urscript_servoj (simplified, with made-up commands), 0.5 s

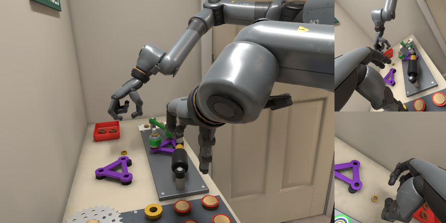R joints 89 70 -107 104 60 -32 71, 658 -200 122, -3 12 -99, 100 9 -2, 15, tips 17 24 108, 26 68 109, 6 44 74, -13 40 67. L joints 31 76 -29 118 117 -50 -43, 518 150 182, 8 -32 -94, -25 91 -33, 96, tips 17 13 122, 29 -106 123, 6 -108 124, -13 -40 67. Torso joints 662. Base. Camera 602 582 395, -10 -95 -31, -99 12 -5
right: servoj([1.5466, 1.2241, -1.8729, 1.8141, 1.0511, -0.5638, 1.2323])
right: rq_move(215)
right: set_thumb([0.017, 0.024, 0.108])
right: set_index([0.026, 0.068, 0.109])
right: set_middle([0.006, 0.044, 0.074])
right: set_ring([-0.013, 0.040, 0.067])
left: servoj([0.5368, 1.3183, -0.5005, 2.0584, 2.0352, -0.8645, -0.7530])
left: rq_move(0)
left: set_thumb([0.017, 0.013, 0.122])
left: set_index([0.029, -0.106, 0.123])
left: set_middle([0.006, -0.108, 0.124])
left: set_ring([-0.013, -0.040, 0.067])
set_torso([0.662])
set_base([0.000, 0.000, 0.0000])

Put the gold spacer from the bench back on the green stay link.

right: servoj([1.3604, 1.0373, -1.8647, 1.5666, 0.8726, -0.4457, 1.3380])
right: rq_move(214)
right: set_thumb([0.016, 0.024, 0.108])
right: set_ring([-0.013, 0.041, 0.066])
left: servoj([0.5354, 1.3212, -0.4968, 2.0617, 2.0382, -0.8645, -0.7523])
left: set_index([0.029, -0.106, 0.124])
left: set_middle([0.006, -0.107, 0.124])
left: set_ring([-0.013, -0.040, 0.066])
set_torso([0.661])
set_base([0.000, 0.000, -0.0006])
